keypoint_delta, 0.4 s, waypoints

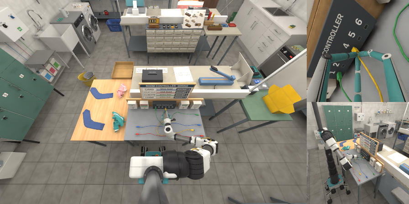R 144 1116 504, 0 41 91, 0 91 -41, 3, tips 0 -7 198, 7 4 198, -7 4 198. Base. Head 0 60. Camera 2019, 0 87 49, 100 0 0

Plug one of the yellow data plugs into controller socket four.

R500496513500506498500498502t500505499i493497498m506497497 B500501500
